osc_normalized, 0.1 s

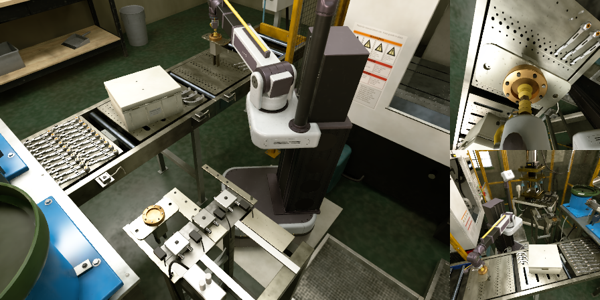R 288 -624 179, 0 0 -100, -100 6 0, 0. Camera 302 1089 928, -3 -71 -71, -100 4 0

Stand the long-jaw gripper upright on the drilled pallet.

[0.004, -0.007, -0.005, 0.000, 0.000, 0.000, -1.00]
